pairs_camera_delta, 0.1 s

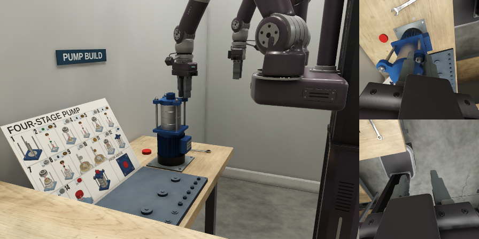R 265 -200 1293, -1 97 26, 37 -24 90, 44. L 19 -98 1093, 1 97 25, 65 19 -73, 21. Base. Camera 1180, 0 -97 -26

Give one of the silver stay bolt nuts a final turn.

R: position x=+0 y=+0 z=+0 | L: position x=+0 y=+0 z=+0 grip=-21 | base forward=+0 left=+0 turn_left=+0.0
